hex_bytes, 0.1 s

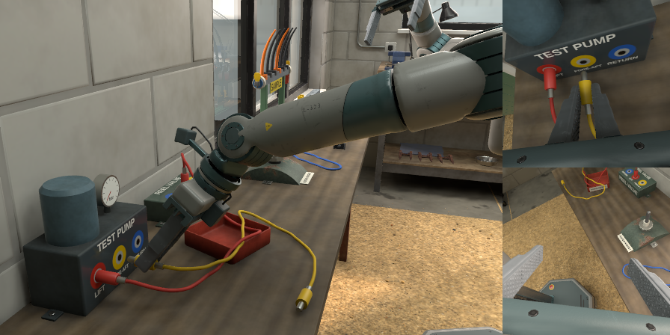R 386 49 1372, -34 68 -65, -64 33 69, 128. L -163 383 683, -61 79 3, 29 19 94, 17. Camera 438, 0 31 95, 100 -1 0

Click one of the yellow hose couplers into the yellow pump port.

80080080080080080000081F7FD8127E8799804FFF
